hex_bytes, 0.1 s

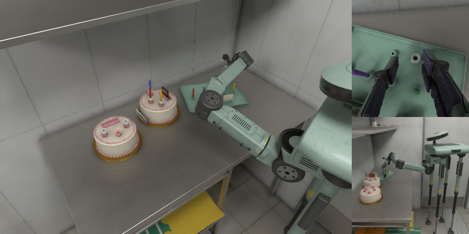R 245 790 1220, -32 76 57, 87 0 49, 39. Base. Camera 897, 0 67 75, 100 0 0

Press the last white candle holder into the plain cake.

7BE81C8737F981180CAD4800800800
